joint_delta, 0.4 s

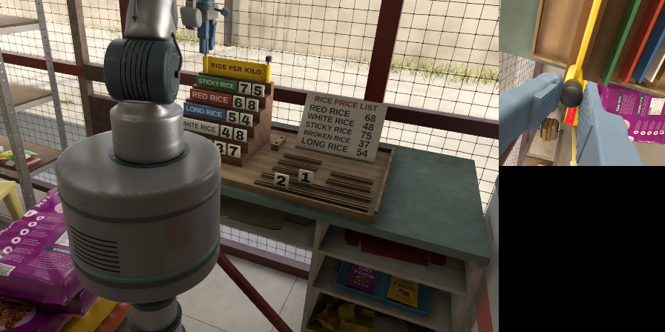R joints -19 40 74 1 66 -72, 645 213 311, 0 1 -100, -100 -1 0, 20. Torso joints 261. Base. Camera -620 -513 594, 82 35 -45, 41 -91 5

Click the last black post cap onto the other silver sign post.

R501504494503513498510 B500500500
